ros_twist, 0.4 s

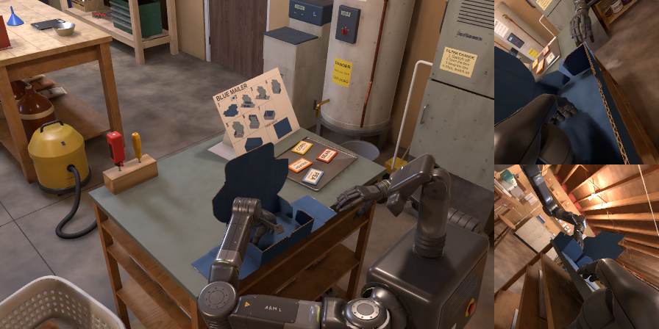R 433 -325 835, 34 61 -72, 15 72 68, 96, tips 15 -12 123, 21 106 124, 4 106 126, -13 107 122, -28 104 103. L 527 31 876, 11 1 -99, -20 98 -1, 85, tips 14 4 124, 20 -96 125, 4 -96 125, -13 -96 122, -28 -97 106. Base. Camera -187 827 1874, 59 -59 -55, -70 -71 2

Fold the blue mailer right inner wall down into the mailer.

right_twist: {linear: {x: 0.002, y: 0.003, z: -0.034}, angular: {x: 0.04, y: -0.03, z: 0.02}}
right_gripper: {position: 0.096}
right_thumb: {thumb_x: 0.000, thumb_y: 0.000, thumb_z: 0.000}
right_index: {index_x: 0.000, index_y: 0.000, index_z: 0.000}
right_middle: {middle_x: 0.000, middle_y: 0.000, middle_z: 0.000}
right_ring: {ring_x: 0.000, ring_y: 0.000, ring_z: 0.000}
right_little: {little_x: 0.000, little_y: 0.000, little_z: 0.000}
left_twist: {linear: {x: 0.000, y: 0.000, z: 0.000}, angular: {x: 0.00, y: 0.00, z: 0.00}}
left_gripper: {position: 0.082}
left_thumb: {thumb_x: 0.000, thumb_y: 0.000, thumb_z: 0.000}
left_index: {index_x: 0.000, index_y: 0.000, index_z: 0.000}
left_middle: {middle_x: 0.000, middle_y: 0.000, middle_z: 0.000}
left_ring: {ring_x: 0.000, ring_y: 0.000, ring_z: 0.000}
left_little: {little_x: 0.000, little_y: 0.000, little_z: 0.000}
cmd_vel: {linear: {x: 0.000, y: 0.000}, angular: {z: 0.000}}
